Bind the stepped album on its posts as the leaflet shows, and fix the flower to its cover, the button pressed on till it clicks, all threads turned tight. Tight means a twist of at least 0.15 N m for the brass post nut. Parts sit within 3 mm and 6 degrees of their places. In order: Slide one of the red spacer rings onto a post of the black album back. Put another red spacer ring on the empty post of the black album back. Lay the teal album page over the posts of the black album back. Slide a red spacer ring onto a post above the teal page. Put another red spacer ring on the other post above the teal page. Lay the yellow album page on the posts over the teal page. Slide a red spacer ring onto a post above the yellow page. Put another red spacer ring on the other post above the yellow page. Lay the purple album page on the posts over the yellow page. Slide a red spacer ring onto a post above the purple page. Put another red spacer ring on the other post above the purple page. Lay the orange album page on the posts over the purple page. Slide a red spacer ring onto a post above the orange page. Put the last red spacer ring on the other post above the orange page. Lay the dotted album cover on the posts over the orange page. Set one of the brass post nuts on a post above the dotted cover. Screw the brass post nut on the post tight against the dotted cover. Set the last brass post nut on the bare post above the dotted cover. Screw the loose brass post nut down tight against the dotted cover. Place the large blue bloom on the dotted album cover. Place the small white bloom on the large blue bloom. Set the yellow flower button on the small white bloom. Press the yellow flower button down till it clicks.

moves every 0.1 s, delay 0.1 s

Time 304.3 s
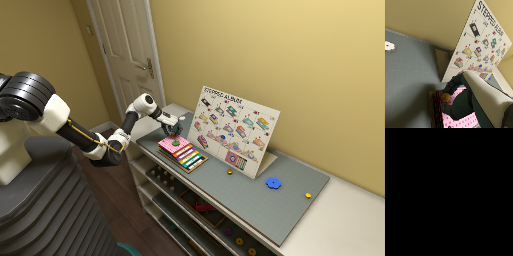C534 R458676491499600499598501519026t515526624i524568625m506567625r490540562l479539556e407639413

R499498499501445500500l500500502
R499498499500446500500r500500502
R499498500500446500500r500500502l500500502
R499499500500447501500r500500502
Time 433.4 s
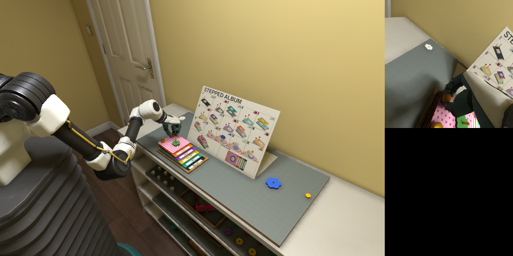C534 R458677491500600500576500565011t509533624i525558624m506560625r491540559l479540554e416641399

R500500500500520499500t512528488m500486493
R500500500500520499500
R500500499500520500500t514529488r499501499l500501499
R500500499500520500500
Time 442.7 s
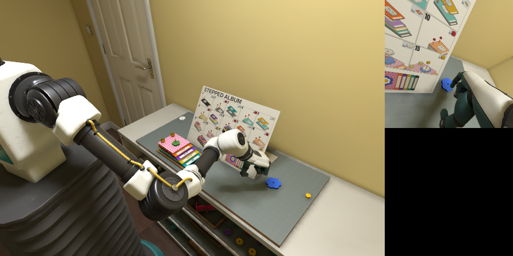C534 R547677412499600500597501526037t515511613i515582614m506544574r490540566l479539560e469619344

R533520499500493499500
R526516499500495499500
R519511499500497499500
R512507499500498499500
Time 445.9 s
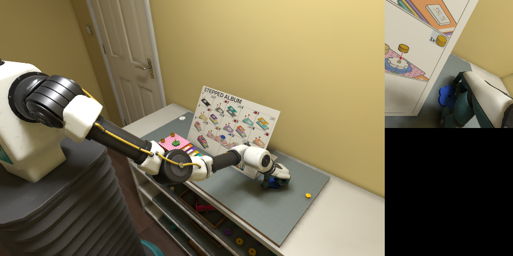C534 R565694414500600501593500536032t515514609i516579609m506544574r490540566l479539559e472623373

Rt500506500i501493498m500500497r500500497l501501497
Rm500500497r500500497l501500497
Rt500507499m500500497r500500497l500500498
Ri501495498m500500497r500500497l500500498
R498498499
R498491499m500500497r500501497l500501498
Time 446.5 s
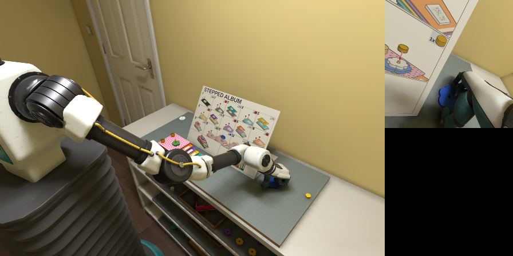C534 R565694414500600500593500536031t515514608i516577609m506544568r490540560l479539554e472623373

R497479499
R493465501500498500500m500500497l500501498
R485457502500496500500m500500497r499501498
R475454504500495500500
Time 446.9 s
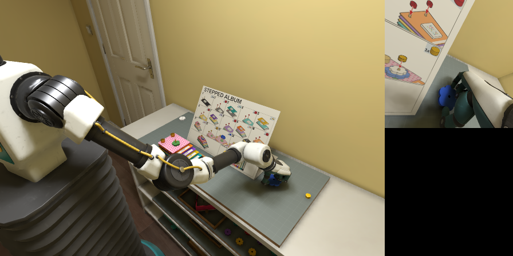C534 R563685414500600500593500537031t515515609i516577608m506544565r490541557l479540552e472621361

R465457506500494500500
R455461509500492500500m500501499r500502499l500501499
R445467511500490501500
R439473513500490501500
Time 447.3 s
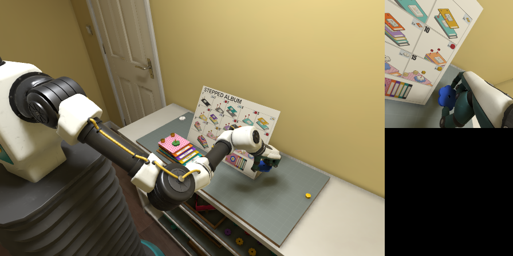C534 R551670417501600500590499545031t515515609i516577608m506544563r490542556l478541551e473615346

R437478513500490501500
R438483513500490501500
R437487513500490501500
R440491513500492501500
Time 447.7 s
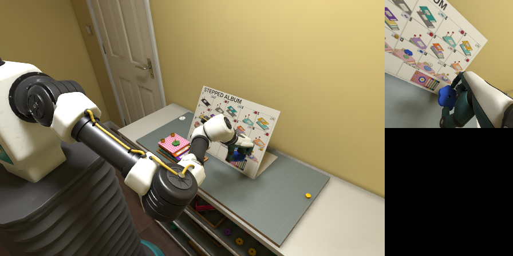C534 R526661423501600500582499557031t515515609i516577608m506545562r490543556l478542550e475603333

R446494512500493501500
R454495511500495501500
R463497509500496501500
R473500507
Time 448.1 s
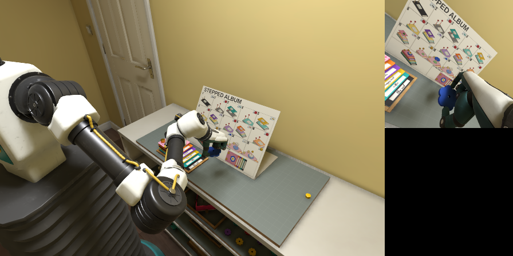C534 R504658428500600500576500565031t515515609i516577608m506545562r490543556l478542550e467614333

R483501505500498500500
R491500503
hold
hold
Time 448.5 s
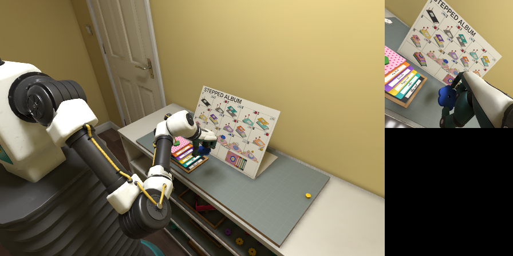C534 R496659430500600501574500567031t515515609i516577608m506545562r490543556l478542550e458624336

hold
hold
Rt501506499
R499500502
hold
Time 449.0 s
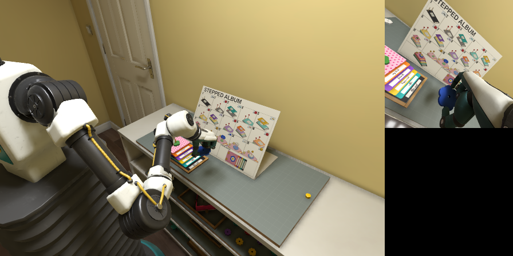C534 R496659430500600501574500567031t515515609i516577608m506545562r490543556l478542550e458624336

R500500502
hold
hold
hold
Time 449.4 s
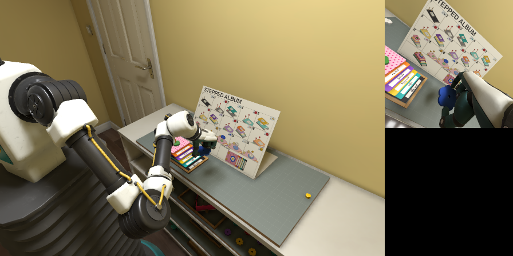C534 R496659430500600501574500567031t515515609i516577608m506545562r490543556l478542550e458625336

B502500506
B506500520
B512501537
B518501551
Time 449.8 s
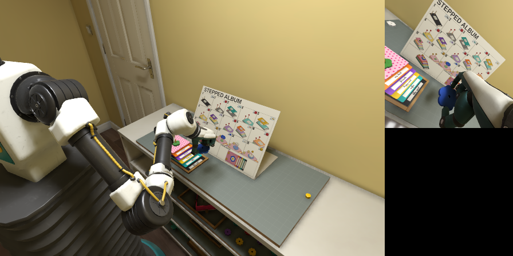C534 R495659436500600501571499570031t515515609i516577608m506545562r490543556l478542550e459625340

B521501560
B523501565
B522501565
B519501558
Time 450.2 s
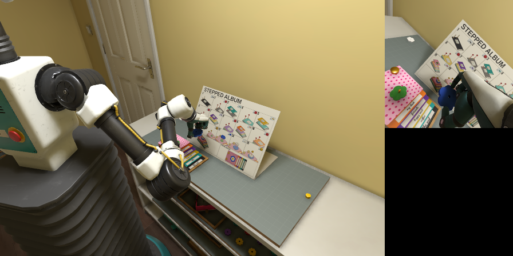C534 R487659472499600500556500583031t515515609i516577608m506545562r490543556l478542550e472625371

B515501547
B511500532
B505500514
R499498498
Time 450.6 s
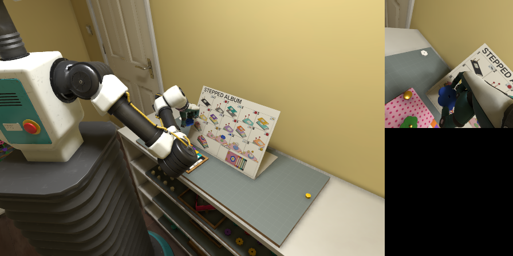C534 R480659487500600500547500588031t516515609i516577608m506545562r490543556l478542550e475625385

hold
hold
hold
hold
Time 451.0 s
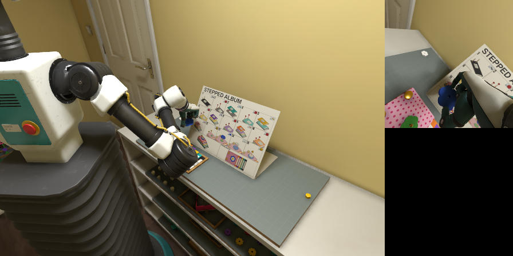C534 R480659486500600501547500588031t516515609i516577608m506545562r490543556l478542550e475625385

R494502498500498500500
R488506492500495500500
R480510485500489500500
R474513480500484499500
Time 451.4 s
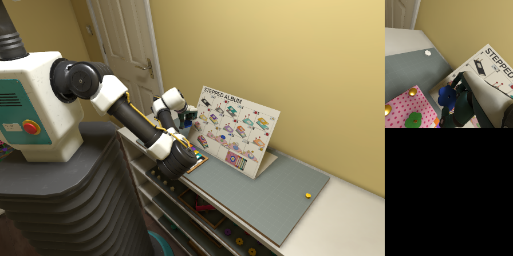C534 R475662483499600500540500592031t516515609i516577608m506545562r490543556l478542550e474625381

R472515479500483499500
R474514481500484500500
R480510486499488500500
R485507490499493500500
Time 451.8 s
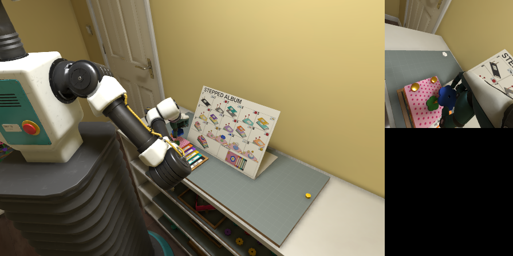C534 R466667476500600500520500598031t516515609i516577608m506545562r490543556l478542550e470624373

R491504496500497500500t501507499
hold
hold
hold
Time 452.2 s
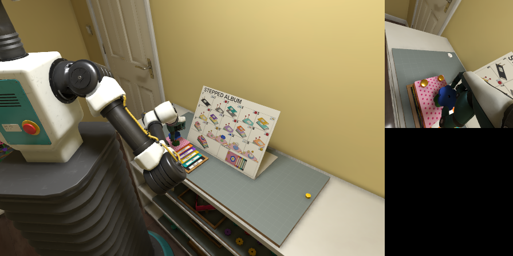C534 R463669474501600500516500599031t516515609i516578608m506545562r490543556l478542550e467626370

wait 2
R499501501
R499503501
R499505502500499500500
R499505502
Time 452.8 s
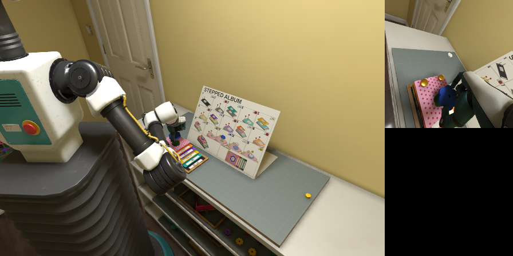C534 R463669474500600500516500599031t516515609i516578608m506545562r490543556l478542550e466626370

R499504502
R499504501500499500500
R499504501
R499505501
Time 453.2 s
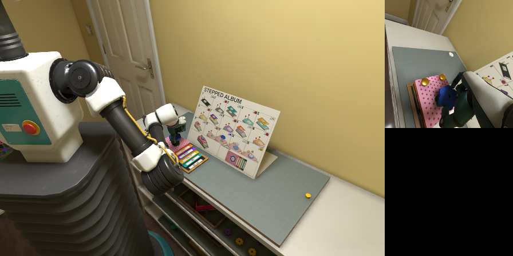C534 R463672474500600500515500599031t516515609i516578608m506545562r490543556l478542550e465627370

R499504501
R499504501
R499504501
R499505501
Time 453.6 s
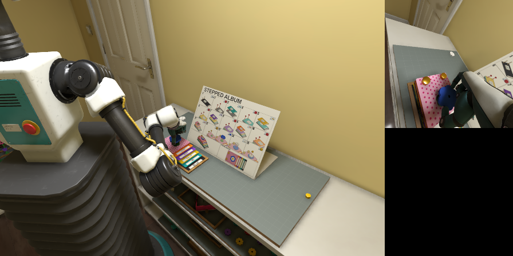C534 R463674474500600500514500599031t516515609i516578608m506545562r490543556l478542550e462629370

R499505501
R498504501
R498504501
R499504501
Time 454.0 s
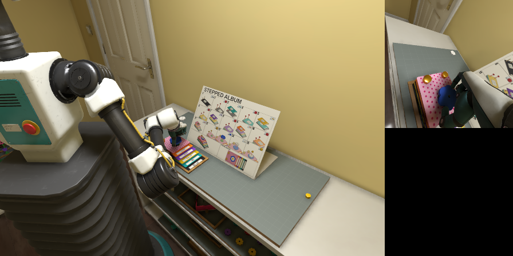C534 R463676474500600500514500599031t516515609i516578608m506545562r490543556l478542550e461630370

R499504501
R499504501
hold
R499500501
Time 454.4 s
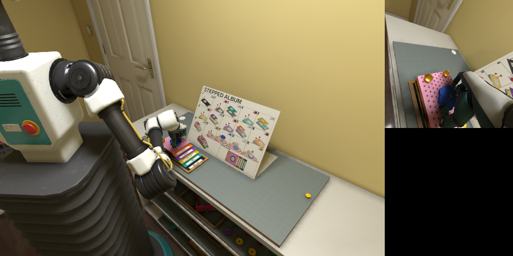C534 R463678474500600500514500599031t516515609i516578608m506545562r490543556l478542550e459631370

hold
hold
hold
R499497501t500503499i500497499
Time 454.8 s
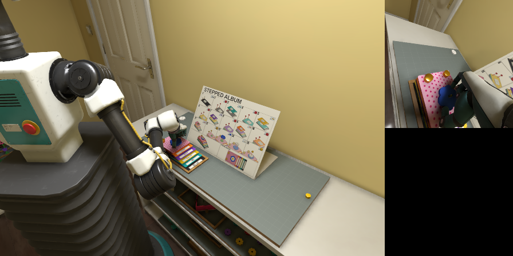C534 R463679475500600500514500599031t516515609i516578608m506545562r490543556l478542550e458631370

R499495501t500499500i500499500
Rt500498504i500502504
Rt500498505i500503505
Rt499499504
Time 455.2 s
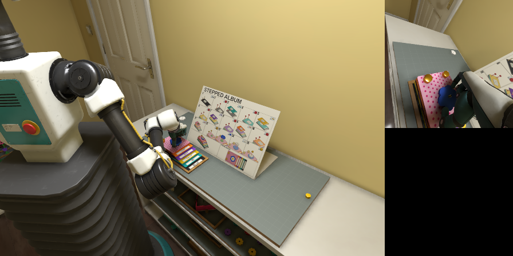C534 R464678475500600500514500599033t516513610i516579609m506545562r490543556l478542550e459631370

Rt500499501i500502502m500499503r500498502l500499502
Rt500499500m500498507r500499504l501498505
Ri499501501m500499509r500498507l500499504
Rm500499507l501499506
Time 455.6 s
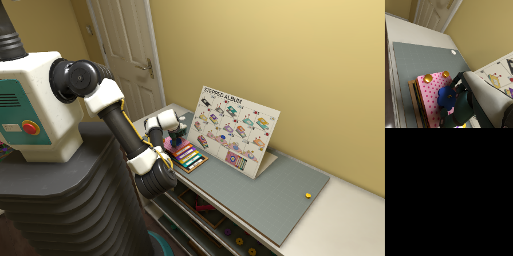C534 R463678475500600500514500599036t516512613i516582614m506543567r490542559l478540554e459631370

R499495501m500500505r500500504
R499488501r500500502l501499504
R499483503r500500502l500500502
R499481508l500500501
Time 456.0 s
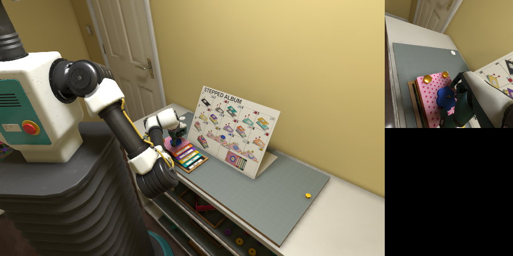C534 R464675475500600500514500599036t516511613i515582614m506543574r490541564l479539559e463629371

R499483520r500499501
R499488533r500499501
R499494547
R499497557499499500500
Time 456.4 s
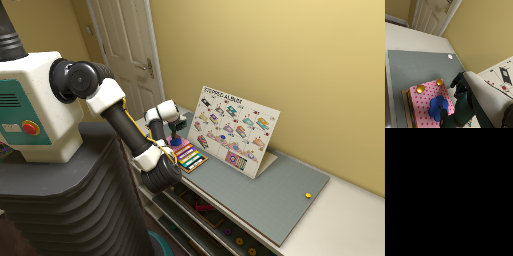C534 R464669484500600500514500599036t516511613i515582614m506543574r490540566l479539559e458636384

R498497563499498500500
R498498565500498500500
R499499564501498500500
R499500564501498500500
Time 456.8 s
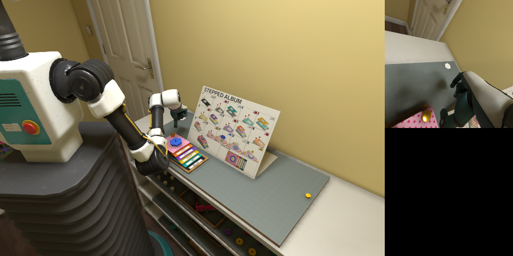C534 R465669510499600499512501599036t516511613i515582614m506543574r490540566l479539559e446643415

R499501564501498499500
R499503564500498499500
R500506561501498499500
R500511553501498499500
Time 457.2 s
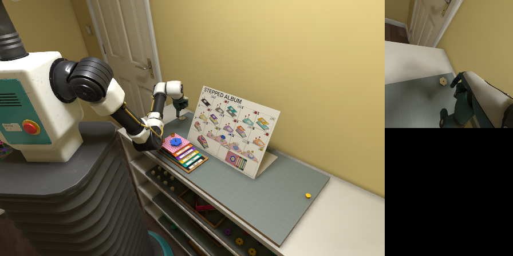C534 R466671537499600498508502600036t516511613i515582614m506543574r490540566l479539559e440635442

R500517541
R500523526
R500524512
R501521504
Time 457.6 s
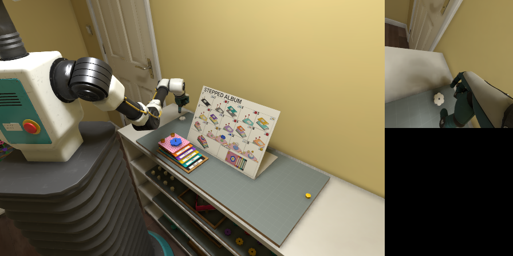C534 R466677552499600498506502600036t516511613i515582614m506543574r490540566l479539559e438628453

R501513500
hold
hold
hold
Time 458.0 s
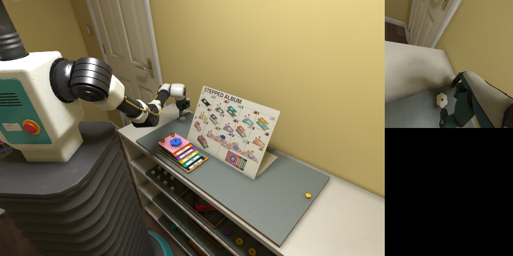C534 R467684553500600499507501600036t516511613i515582614m506543574r490540566l479539559e438627455

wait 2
R499498498
R500497498
R500497498
hold
